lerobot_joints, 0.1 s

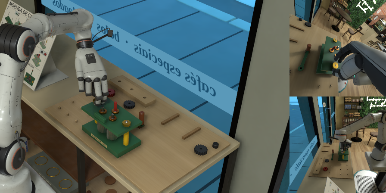R joints -25 15 95 -66 121 97, 508 94 164, 0 0 -100, -36 -93 0, 36, tips 21 38 177, 34 95 178, 9 95 178, -14 57 93, -31 56 84. Torso joints 506. Base. Camera -379 -1063 1176, 58 58 -57, 73 -68 5
{"j1.pos": -25.2, "j2.pos": 14.6, "j3.pos": 95.2, "j4.pos": -66.1, "j5.pos": 121.2, "j6.pos": 97.5, "grip.pos": 26, "thumb_x.pos": 21.0, "thumb_y.pos": 37.9, "thumb_z.pos": 176.5, "index_x.pos": 34.1, "index_y.pos": 94.8, "index_z.pos": 177.9, "middle_x.pos": 8.9, "middle_y.pos": 95.4, "middle_z.pos": 177.7, "ring_x.pos": -13.9, "ring_y.pos": 57.2, "ring_z.pos": 93.2, "little_x.pos": -30.7, "little_y.pos": 56.0, "little_z.pos": 84.2, "t1.pos": 506.1, "forward.pos": 0.0, "left.pos": 0.0, "turn_left.pos": 0.0}

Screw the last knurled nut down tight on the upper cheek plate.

{"j1.pos": -28.3, "j2.pos": 6.7, "j3.pos": 105.2, "j4.pos": -66.2, "j5.pos": 104.8, "j6.pos": 90.1, "grip.pos": 26, "thumb_x.pos": 20.9, "thumb_y.pos": 38.2, "thumb_z.pos": 176.5, "index_x.pos": 34.1, "index_y.pos": 94.7, "index_z.pos": 177.9, "middle_x.pos": 8.9, "middle_y.pos": 95.4, "middle_z.pos": 177.7, "ring_x.pos": -14.0, "ring_y.pos": 57.1, "ring_z.pos": 93.2, "little_x.pos": -29.8, "little_y.pos": 55.1, "little_z.pos": 84.4, "t1.pos": 506.1, "forward.pos": 0.1, "left.pos": 0.1, "turn_left.pos": 0.0}
